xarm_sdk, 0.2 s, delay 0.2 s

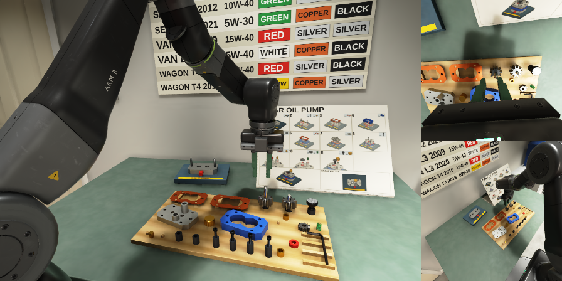R 555 -280 121, 0 1 -100, -3 -100 -1, 25. Base. Camera -94 -308 410, 93 25 -28, 24 -97 -5
arm.set_servo_cartesian([555.5, -279.8, 121.4, -179.5, -0.2, -1.7])
arm.set_gripper_position(197)
base.move(0.0, 0.0, 0.0)

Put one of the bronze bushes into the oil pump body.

arm.set_servo_cartesian([509.1, -344.4, 74.9, -179.7, 0.1, -3.4])
base.move(0.1, 0.0, 0.0)
